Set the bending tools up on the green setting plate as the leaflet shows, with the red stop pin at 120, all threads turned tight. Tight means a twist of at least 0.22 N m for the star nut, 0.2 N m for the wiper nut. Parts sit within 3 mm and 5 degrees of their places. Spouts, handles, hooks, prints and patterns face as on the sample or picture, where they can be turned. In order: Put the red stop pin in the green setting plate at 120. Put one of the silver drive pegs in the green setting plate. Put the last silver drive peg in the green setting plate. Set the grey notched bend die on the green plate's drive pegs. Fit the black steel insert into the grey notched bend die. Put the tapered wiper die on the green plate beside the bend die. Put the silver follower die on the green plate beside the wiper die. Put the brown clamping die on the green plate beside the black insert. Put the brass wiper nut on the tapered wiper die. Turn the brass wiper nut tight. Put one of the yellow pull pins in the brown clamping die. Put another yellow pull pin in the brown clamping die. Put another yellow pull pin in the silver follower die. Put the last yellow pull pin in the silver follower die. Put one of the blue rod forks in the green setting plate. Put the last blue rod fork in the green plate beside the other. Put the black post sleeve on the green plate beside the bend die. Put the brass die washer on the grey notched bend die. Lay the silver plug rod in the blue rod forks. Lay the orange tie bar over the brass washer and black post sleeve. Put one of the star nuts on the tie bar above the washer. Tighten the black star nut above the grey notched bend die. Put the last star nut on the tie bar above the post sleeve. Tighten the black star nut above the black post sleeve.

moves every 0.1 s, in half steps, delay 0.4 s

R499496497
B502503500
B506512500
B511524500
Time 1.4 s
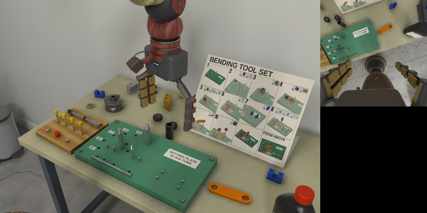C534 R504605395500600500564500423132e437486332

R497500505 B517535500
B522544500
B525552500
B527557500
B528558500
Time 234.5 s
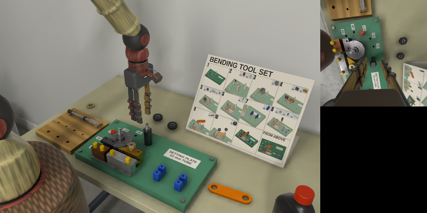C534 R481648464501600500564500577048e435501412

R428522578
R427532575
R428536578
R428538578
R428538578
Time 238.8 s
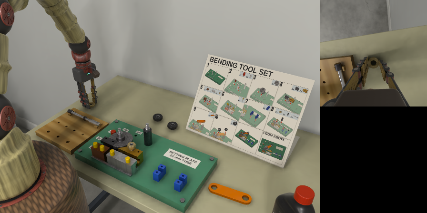C534 R419678533500600500564500577036e411531461

R549458411
R550458409
R549458411
R547458410
R548458408
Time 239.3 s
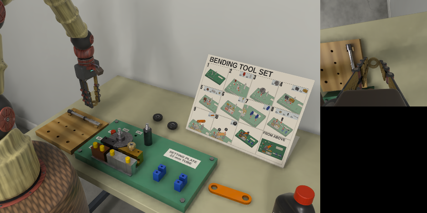C534 R427669519500600501564499577036e415521450

R550458409
R550458409e511470434
R550458409e509472433
R550460409e508472435
R549464411e507474441
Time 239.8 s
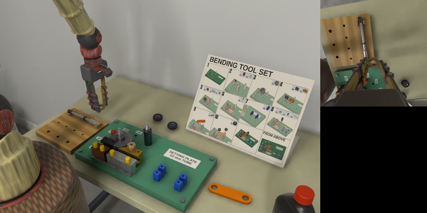C534 R440659495500600501564499577036e420508432

R549474411e506480447
R547484414e507486454
R545492420e509490464
R534500436e511496479
R524506456e511502492
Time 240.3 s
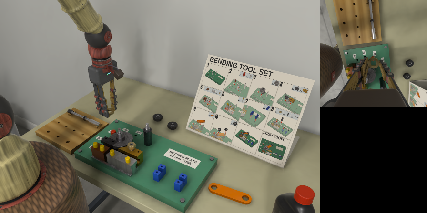C534 R453649471500600501564499577036e422499412

R513512478e512506504
R504514491e513508511
R502508496e509506509
Re504502504
hold
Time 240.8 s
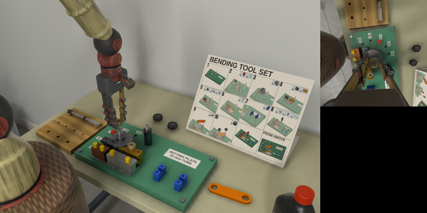C534 R463648453500600500564500577036e423497403

hold
R499500497
R499502497
R499502497
R499502497
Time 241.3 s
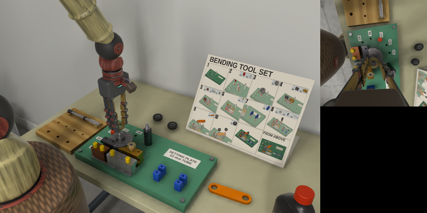C534 R463650452500600500564500577036e424497404

R497504496
R499504497
R499506497
R501506498
R500508496
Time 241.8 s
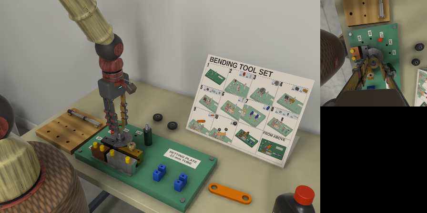C534 R463652452500600500564500577036e425498405

R500510496
R499510497
R499508497
R499508497
R499508497
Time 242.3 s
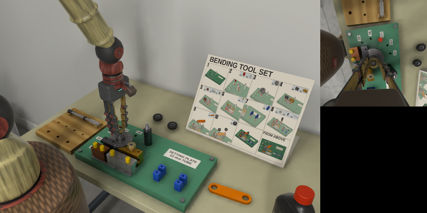C534 R463654452500600500564500577036e426499406

R499508497
R500508496
R500508496
R499506497
R499504497
